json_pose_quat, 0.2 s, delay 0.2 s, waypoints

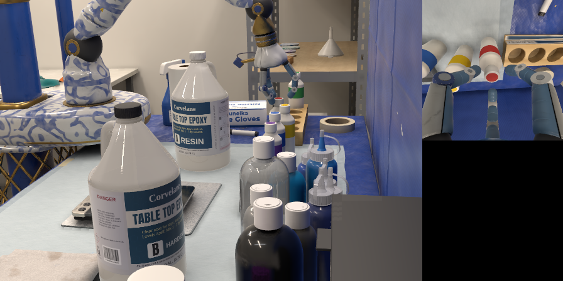R 633 -8 165, 18 8 -98, 49 85 16, 49, tips 0 -31 147, 28 16 146, -29 17 146. Base. Camera 755 -1519 503, -20 94 -29, 98 19 -5
{"arm": {"position": [0.633, -0.008, 0.165], "rotation": [0.077, 0.262, 0.960, 0.063], "gripper": 0.049, "thumb": [0.000, -0.031, 0.147], "index": [0.028, 0.016, 0.146], "middle": [-0.029, 0.017, 0.146]}, "base": [0.000, 0.000, 0.000]}

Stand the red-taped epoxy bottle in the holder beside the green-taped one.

{"arm": {"position": [0.633, -0.008, 0.152], "rotation": [0.078, 0.262, 0.960, 0.064], "gripper": 0.011, "thumb": [0.000, -0.017, 0.147], "index": [0.014, 0.008, 0.146], "middle": [-0.015, 0.009, 0.146]}}
